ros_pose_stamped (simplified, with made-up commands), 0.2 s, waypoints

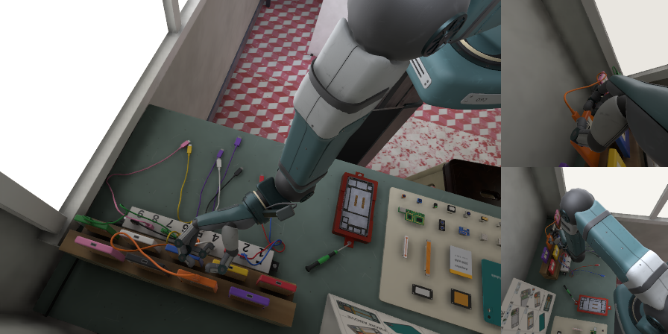R 322 -536 1017, 82 -46 -33, -47 -88 4, 8, tips 18 31 106, 18 64 108, 7 43 74. Base. Camera 414 -503 1599, -43 15 -89, 18 98 7
pose: {position: {x: 0.3221, y: -0.5356, z: 1.0170}, orientation: {x: 0.794, y: -0.188, z: 0.556, w: 0.158}}
gripper: {position: 0.0078}
thumb: {thumb_x: 0.0176, thumb_y: 0.0305, thumb_z: 0.1060}
index: {index_x: 0.0177, index_y: 0.0637, index_z: 0.1080}
middle: {middle_x: 0.0067, middle_y: 0.0430, middle_z: 0.0737}
base: {forward: 0.0000, left: 0.0000, turn_left: 0.000}

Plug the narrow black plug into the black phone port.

pose: {position: {x: 0.2790, y: -0.5132, z: 1.0188}, orientation: {x: 0.808, y: -0.210, z: 0.526, w: 0.162}}
gripper: {position: 0.0082}
thumb: {thumb_x: 0.0175, thumb_y: 0.0307, thumb_z: 0.1060}
index: {index_x: 0.0173, index_y: 0.0639, index_z: 0.1075}
middle: {middle_x: 0.0067, middle_y: 0.0431, middle_z: 0.0740}
